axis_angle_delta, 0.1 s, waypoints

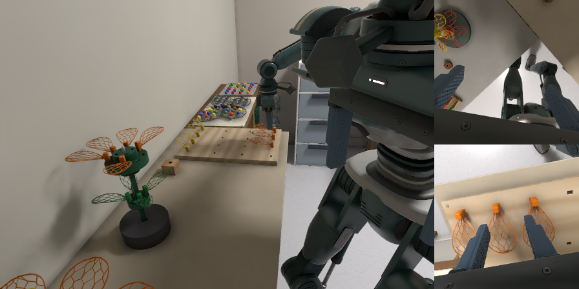R 58 -486 80, -5 2 -100, 49 87 -1, 47. L 311 236 345, 0 0 -100, -1 -100 0, 110. Base. Camera 512 404 518, -23 -86 -46, -95 30 -9

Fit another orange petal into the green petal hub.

right position: -1.9 -0.7 -2.0; rotation: -0.10 0.04 -0.99 1.7
left position: 0.1 0.0 0.0; rotation: 0.40 0.32 0.86 0.5
base: 0.0 0.0 0.0
